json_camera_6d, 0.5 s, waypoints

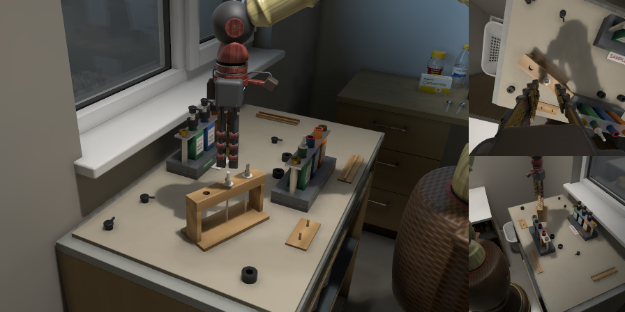R -12 -5 975, -3 88 47, 12 -46 88, 36. Base. Camera 655, 3 -88 -47
{"arm": {"position": [-0.012, -0.005, 0.975], "rotation": [-0.993, -0.084, 0.086, 0.116, -0.464, 0.878], "gripper": 0.036}, "base": [0.000, 0.000, 0.000]}

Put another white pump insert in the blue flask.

{"arm": {"position": [-0.012, 0.032, 0.994], "rotation": [-0.993, -0.084, 0.087, 0.116, -0.465, 0.878], "gripper": 0.036}, "base": [0.000, 0.000, 0.000]}
